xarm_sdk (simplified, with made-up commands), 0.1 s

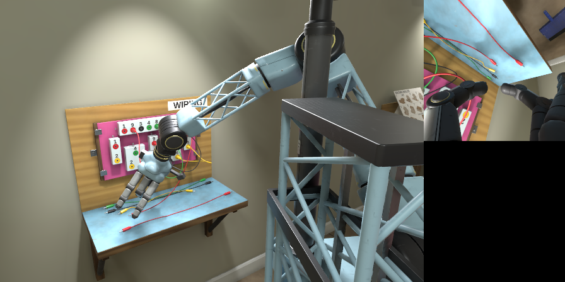R -506 559 888, -41 39 -83, -38 -90 -23, 24, tips 0 -25 158, 30 124 157, 0 23 160, -30 124 157. Base. Camera -343 -390 1342, 8 95 -29, 100 -9 -1
arm.set_servo_cartesian([-505.6, 559.4, 887.7, -164.5, 31.0, -14.7])
arm.set_gripper_position(135)
arm.move_thumb(0.0, -24.9, 158.1)
arm.move_index(30.3, 124.4, 156.6)
arm.move_middle(0.0, 22.6, 160.4)
arm.move_ring(-30.3, 124.5, 156.8)
base.move(0.0, 0.0, 0.0)

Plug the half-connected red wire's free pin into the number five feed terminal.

arm.set_servo_cartesian([-516.4, 567.2, 870.5, -166.8, 25.7, -9.8])
arm.move_thumb(0.0, -24.8, 158.2)
arm.move_middle(0.0, 23.0, 160.7)
arm.move_ring(-30.3, 124.5, 156.7)
base.move(-0.1, 0.0, 0.0)
